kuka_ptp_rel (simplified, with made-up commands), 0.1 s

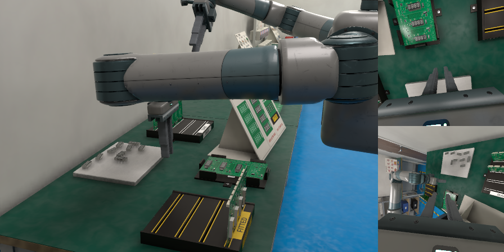R joints 98 52 -78 84 -47 87 30, 616 -235 368, -11 70 -71, 11 -70 -71, 30. L joints 85 20 -94 98 -92 83 86, 578 21 75, -4 -5 -100, -15 99 -4, 20. Torso joints 667. Base. Camera 6 987 516, 44 -85 -30, -89 -46 1

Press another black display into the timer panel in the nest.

R: PTP_REL {A1 -0.08, A2 0.04, A3 -0.02, A4 0.08, A5 -0.03, A6 -0.08, A7 -0.04}
L: PTP_REL {A1 0.13, A2 0.38, A3 0.01, A4 -3.36, A5 -0.04, A6 -0.91, A7 5.69}
SET_torso({t1 1.0})
